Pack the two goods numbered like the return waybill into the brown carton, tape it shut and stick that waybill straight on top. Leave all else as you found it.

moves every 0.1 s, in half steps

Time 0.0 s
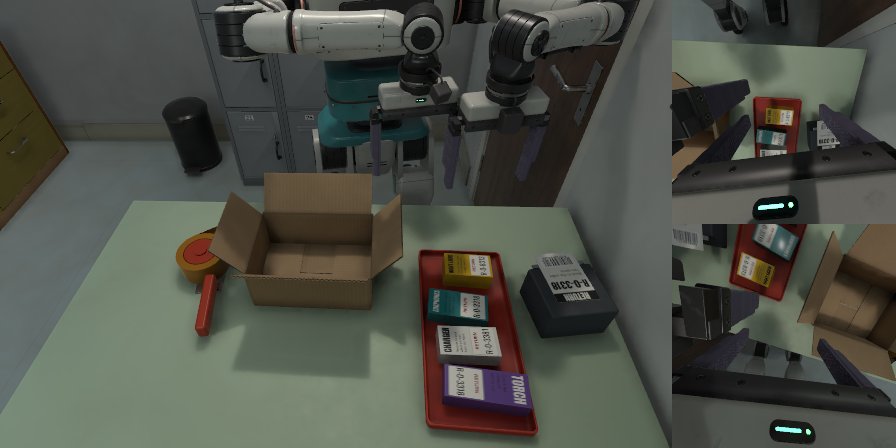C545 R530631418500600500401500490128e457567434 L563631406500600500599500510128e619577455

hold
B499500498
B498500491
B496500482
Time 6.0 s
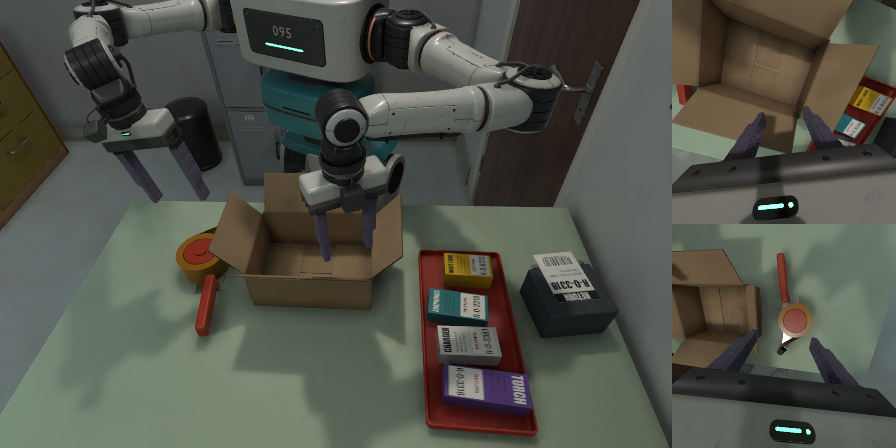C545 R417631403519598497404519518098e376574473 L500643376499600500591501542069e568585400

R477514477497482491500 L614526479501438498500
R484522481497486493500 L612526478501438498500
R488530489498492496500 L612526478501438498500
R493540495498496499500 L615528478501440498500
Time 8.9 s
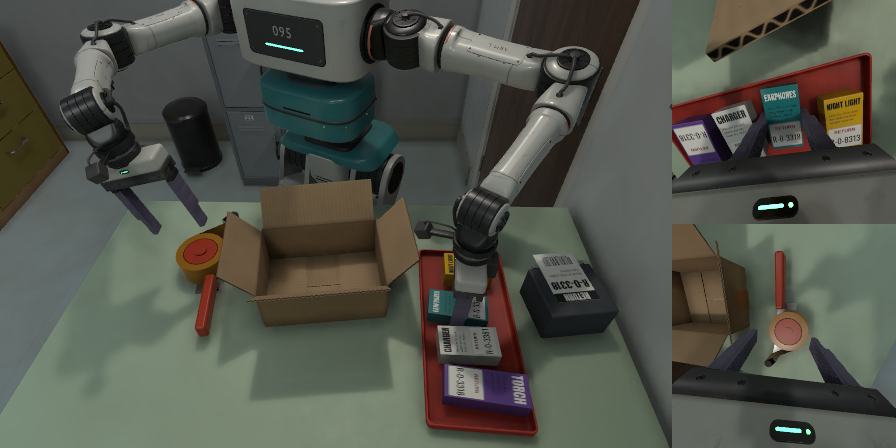C545 R413646399524597498403524508098e376584472 L550680366500600500521500598057e594590422

hold
L500494500
L500464500
L498426499
L502400501500504500500
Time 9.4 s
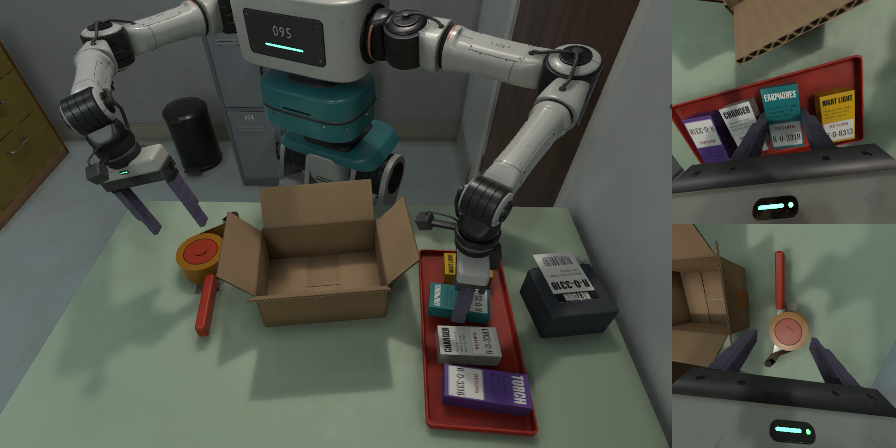C545 R413646399524597498403524508098e376584472 L549672366500600500521500598057e595589424

L506388502500510500500
L509380501500512500500
L507376500501514498500
L489380505501522498500
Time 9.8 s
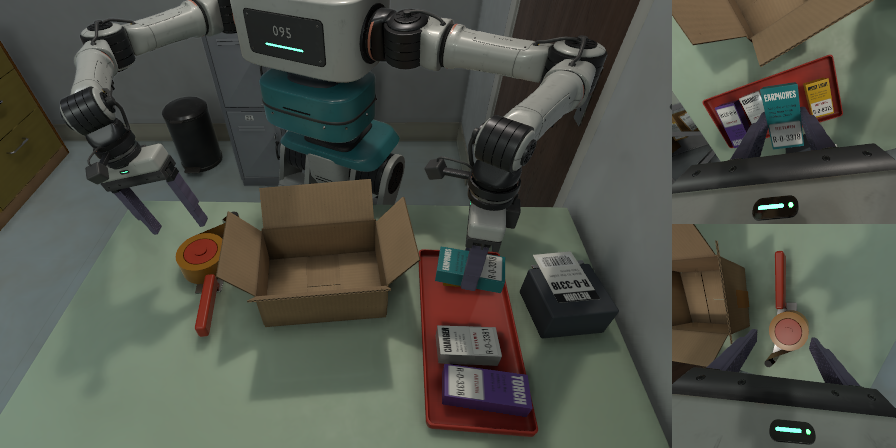C545 R413646399524597498403524508098e376584472 L551646367500600500529500596057e597587426

L467392509500530500500
L428426516500538500500
L395464522501546498500
Re502500501 L378490525501550498500e447494439
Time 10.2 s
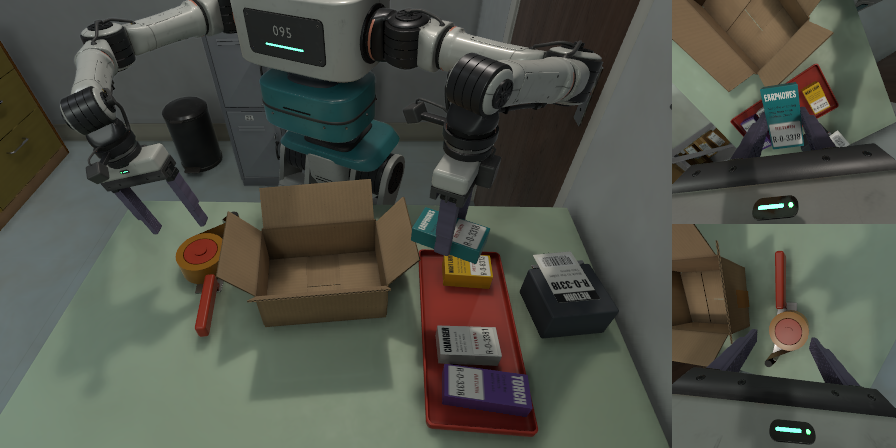C545 R414646399524597498403524508098e376584472 L537629370500600499555500584057e590586417

L375502525502550501500
L374504527502548501500
L376504528502548501500
L377504527500548500500
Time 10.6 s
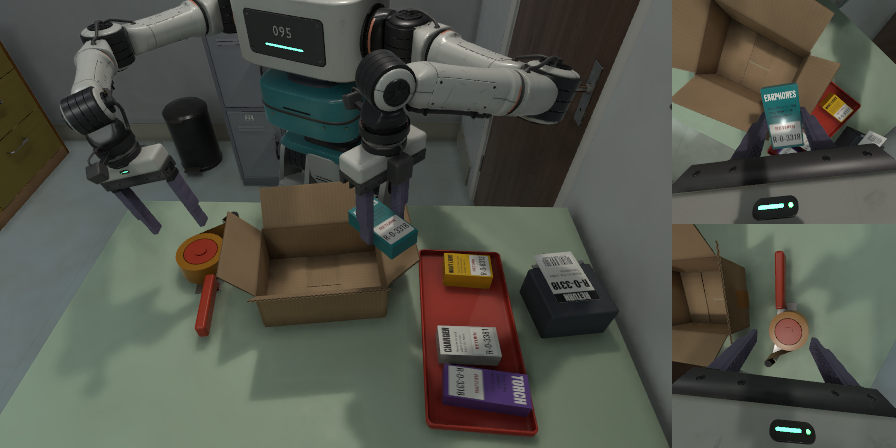C545 R413646399524597498403524508098e376584472 L509630376500600500582500558057e575585404

L377504527500548500500
L375504525501548503500e404488456
L381508524501548503500e409476466
L406536520499544502500e428496477
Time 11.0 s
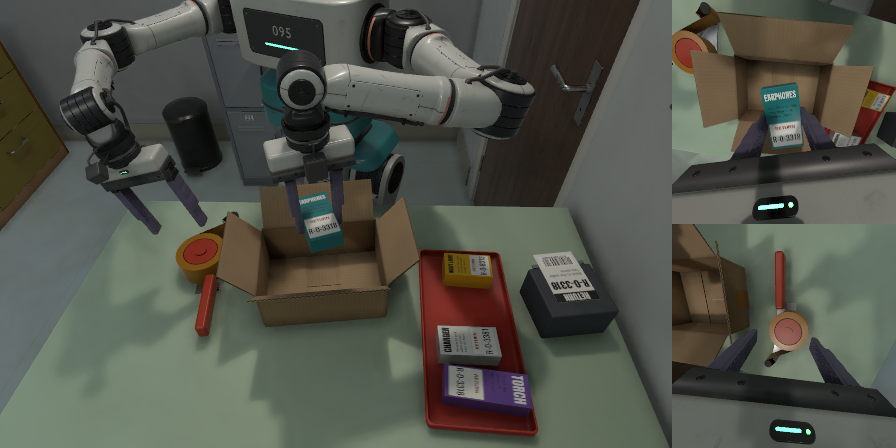C545 R413646399524597498403524508098e376584472 L483631382501600500597499524057e554583394

L435562513499538502500e453516487
L468550507501522503500
hold
hold
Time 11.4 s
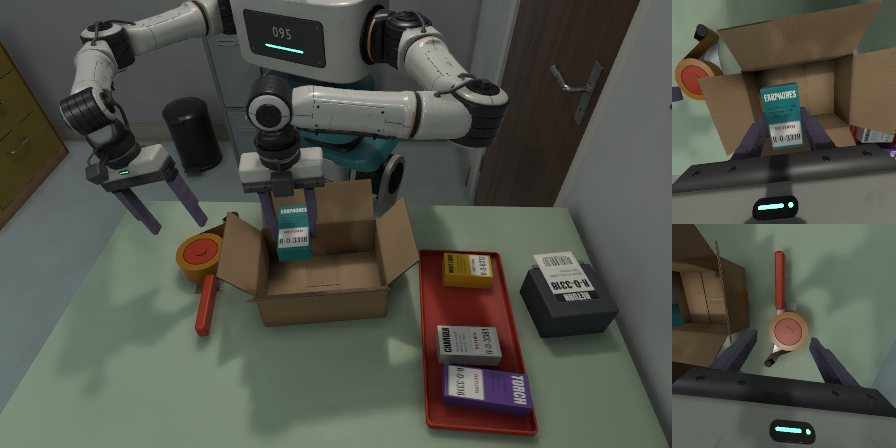C545 R413646399524597498403524508098e376585472 L474640384500600500600500506057e547585392

hold
L490546500500500500500
L482594502
L484614501
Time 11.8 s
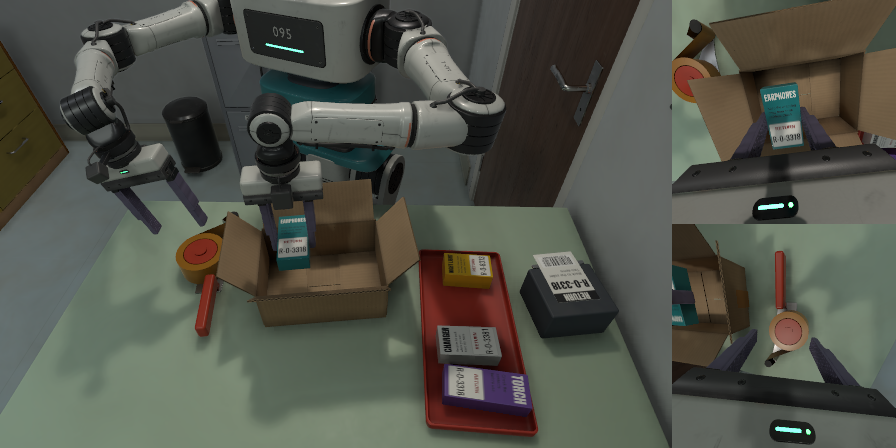C545 R413646399524597498403524508098e376585472 L472650384500600500600500506057e546590392

L493610500
L498604499
L500594500
L500570500
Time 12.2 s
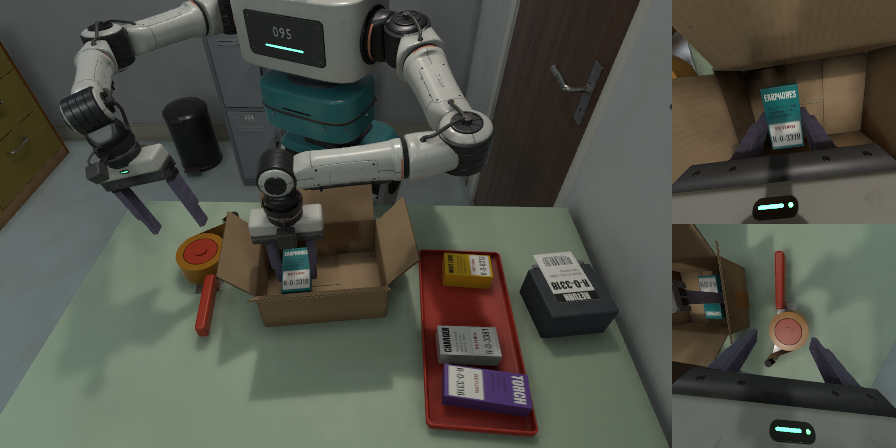C545 R413646399524597498403524508098e376585472 L471673384500600500600500506057e545600392

L500544500500500500517
L500520500
L500506500
hold
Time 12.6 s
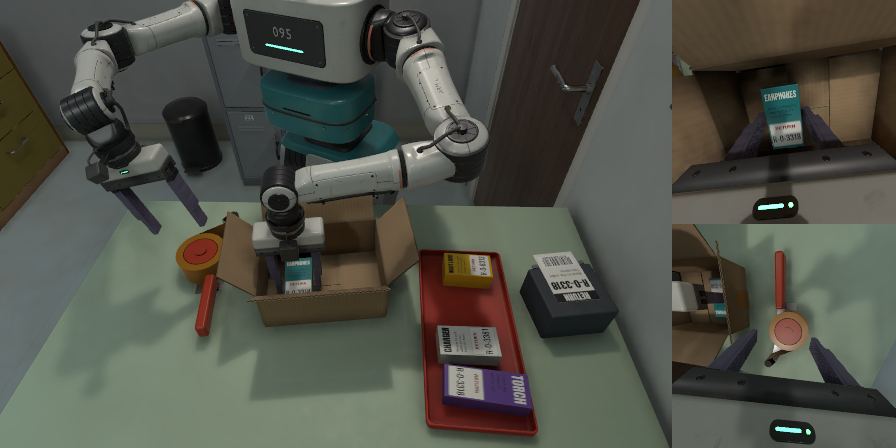C545 R413646399524597498403524508098e376585472 L471679384500600500600500506074e545602393

hold
hold
L500462500
L500422500
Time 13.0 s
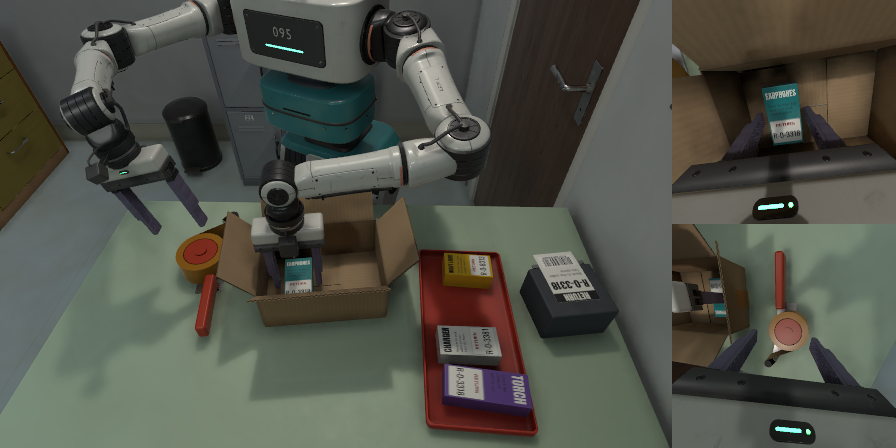C545 R413646399524597498403524508098e376585472 L471674384500600500600500506074e545601392

L500396500500496500500
L502384501500492500500
L504378498500488500500e502446497
L513380492501484498497e502444497
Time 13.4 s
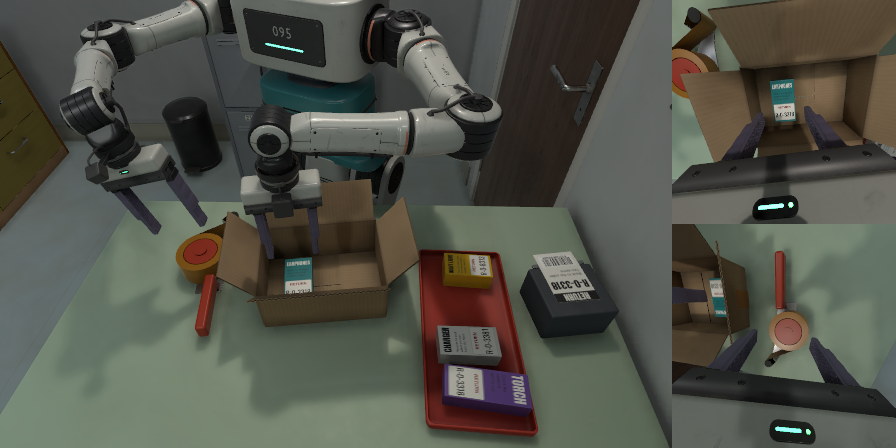C545 R413646399524597498403524508098e376584472 L472648384500600500599501513074e546591392

L538398473501476498500
L566424454500468500500
L588458437500462500497
L601486429500460500500
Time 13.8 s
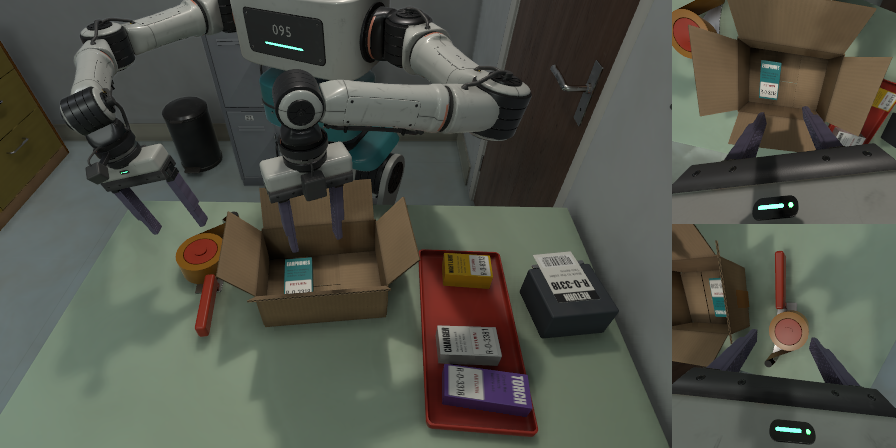C545 R413646399524597498403524508098e376584472 L487634373500600500593500538068e555584394

L605500426501460498500
L605502426501462498500
L603500425500462500500
L603500425498460499500
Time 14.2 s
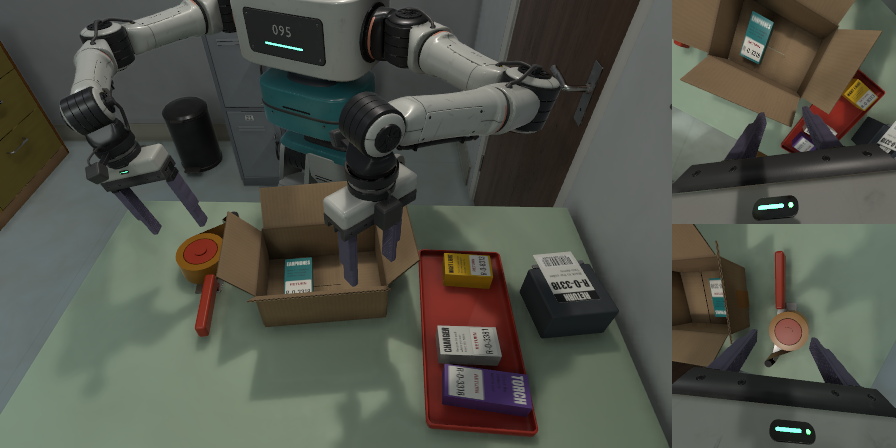C545 R413646399524597498403524508098e376584472 L510634356499600501578500563068e568585399

L605500426498460499500
L603500425498460499500
L603500425498460499500
L603502425498460499500
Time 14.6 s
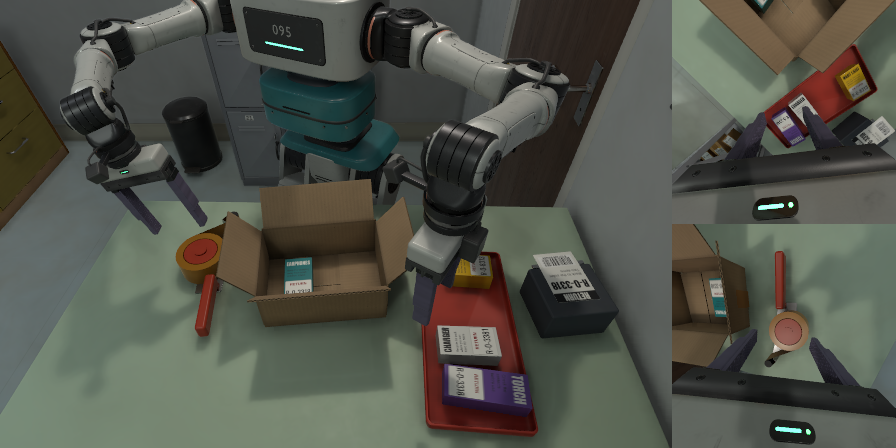C545 R413646399524597498403524508098e376584472 L532634340499600501555500584068e572585401

L603508425498460499500
L595520430498462499500
L572558445499464497500
L548596463498468496500
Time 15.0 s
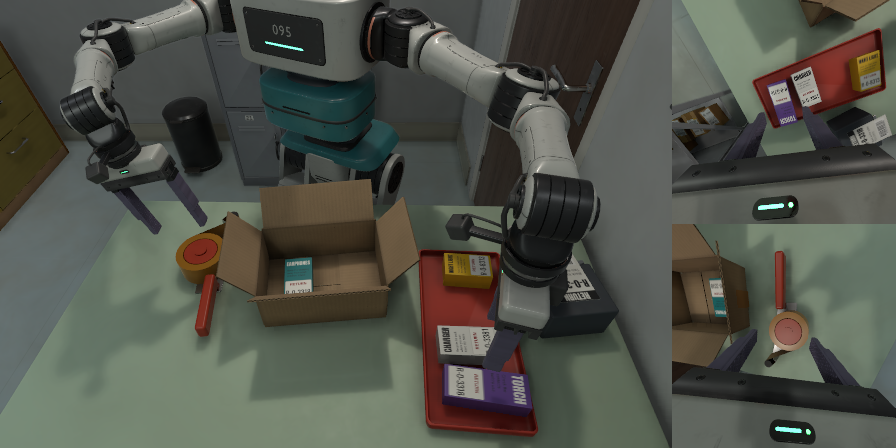C545 R413646399524597498403524508098e376584472 L551643327499600501529499596068e568585399

L524618480497476498500
L506616492498482499500
L499574497498490499500e500516500
Le503504502
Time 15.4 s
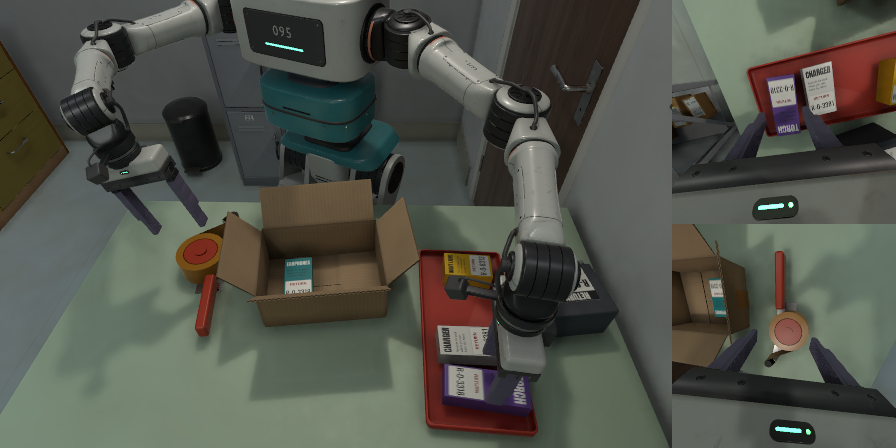C545 R413646399524597498403524508098e376584472 L553663325500600501517499598068e566592399

hold
hold
L500532500
L500562500
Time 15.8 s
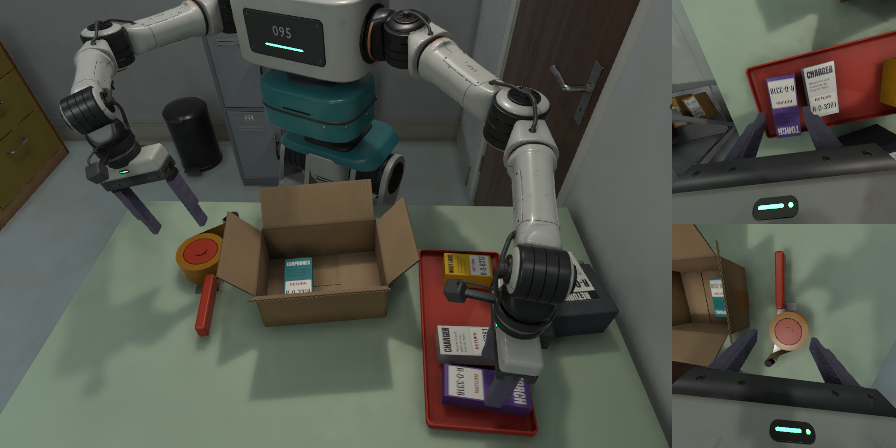C545 R413646399524597498403524508098e376584472 L553667325500600500518500598068e567593399

L500566500
L498556499500500500497
L500544500500498500496
L500534500
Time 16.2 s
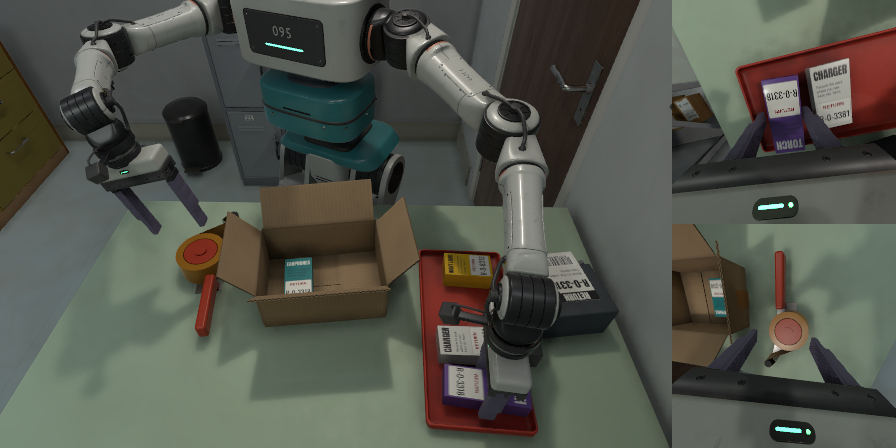C545 R413646399524597498403524508098e376584472 L553678325500600501517499599068e564598398

L500518500
L500506500500500500497
hold
L500500500500500500497
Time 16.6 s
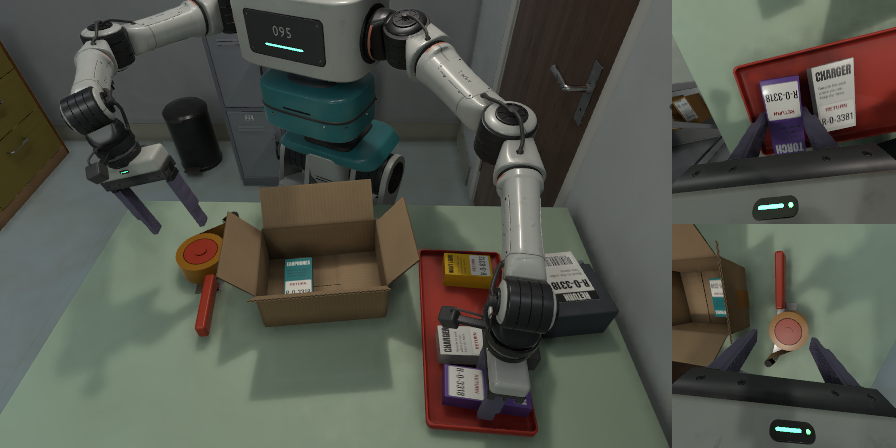C545 R413646399524597498403524508098e376584472 L553680325500600500517499599058e564599398

hold
L500500500500500500497
hold
L500498500500500500497
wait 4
L500498500
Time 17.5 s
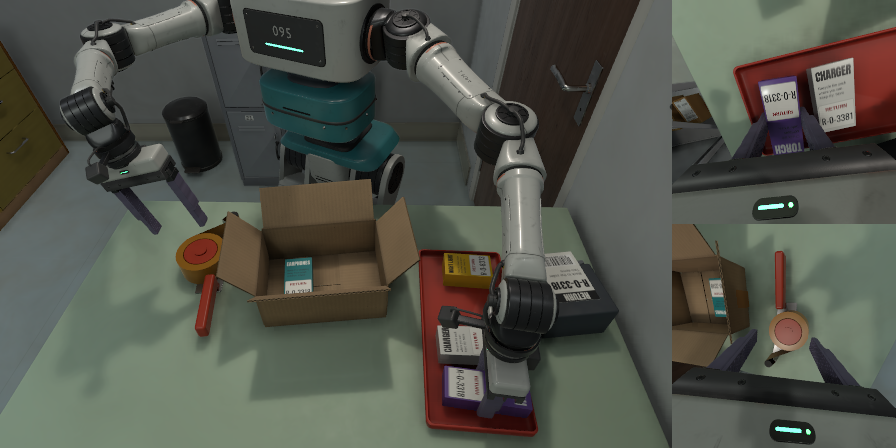C545 R413646399524597498403524508098e376584472 L553680325500600501517499599055e564599398

hold
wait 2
L500492500
L500462500
L500426500500502500500
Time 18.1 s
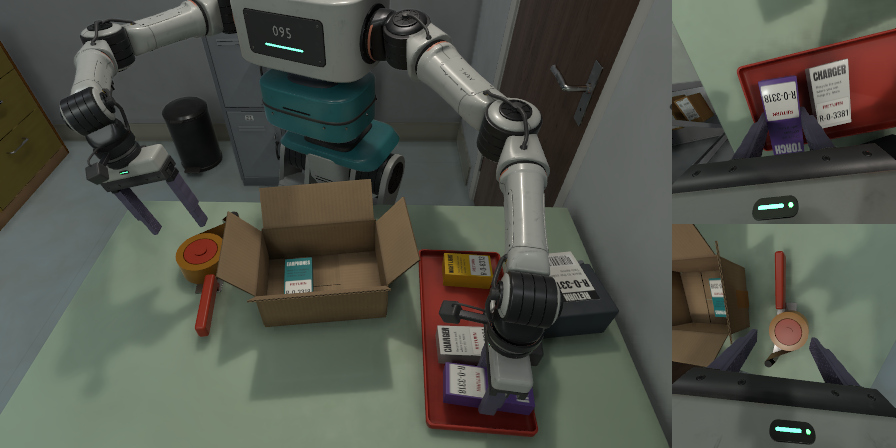C545 R413646399524597498403524508098e376584472 L553674325500600500517500599055e565598398

L500398500500506500500
L500386500500510500500
L499380502500514500500
L495376507500516500500
